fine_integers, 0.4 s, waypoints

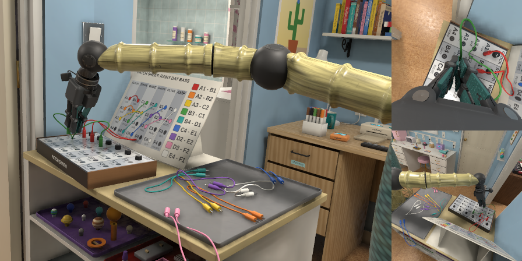R 1063 124 934, 42 4 -91, 7 -100 -1, 5. Base. Camera -20 678 1217, 69 -68 -23, -69 -72 8
106316,12444,93417,-30445,-1116,-6726,527,0,0,0

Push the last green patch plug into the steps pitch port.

106274,12482,92059,-30476,-1129,-6724,6,3,0,5
